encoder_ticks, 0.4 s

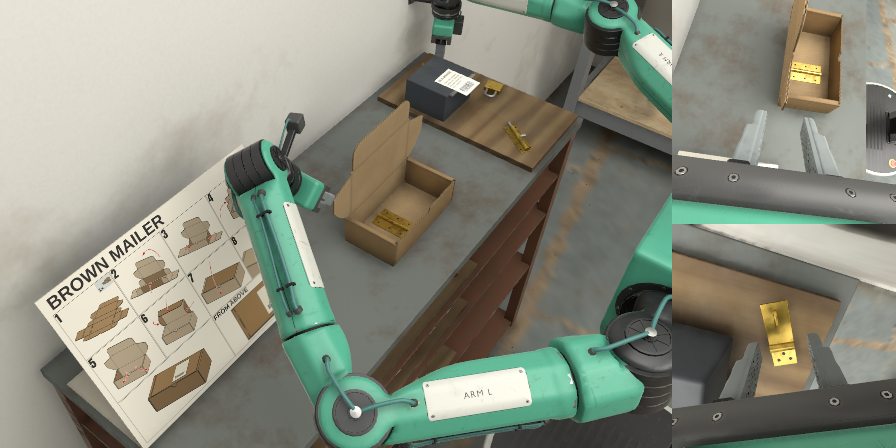R joints 101 30 -114 38 110 -86 -21, 795 -422 868, 0 0 -100, 44 -90 0, 47. L joints 85 50 -61 84 118 -90 -50, 641 249 1018, -1 -66 -75, -100 -1 1, 35. Torso joints 478. Base. Camera 84 925 1891, 41 -54 -74, -79 -61 0
3194,2393,757,2479,3298,1069,1806,47,3016,2619,1354,3004,3392,1024,1478,35,478,0,0,2048

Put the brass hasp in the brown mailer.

3183,2391,760,2479,3295,1078,1808,47,3016,2619,1354,3003,3392,1024,1478,35,478,0,0,2048
